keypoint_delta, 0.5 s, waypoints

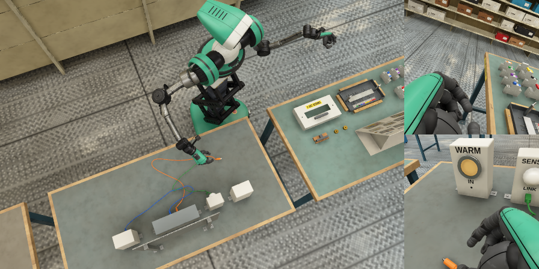R 37 1851 581, 59 76 28, 42 1 -91, 15, tips 15 25 124, 16 68 125, 6 44 74, -10 40 66, -21 39 59. L 850 1694 1294, 58 57 -57, -71 2 -70, 6, tips 18 -32 106, 18 -62 108, 6 -43 74, -10 -40 66, -22 -39 60. Base. Camera 1948, -1 93 37, 100 1 0

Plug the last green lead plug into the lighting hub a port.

R387552442484501517489501530t500500500i500500500m500500499r500500500l500500500 L500500500497500497504500503t500500500i500500500m500500499r500500500l501500500
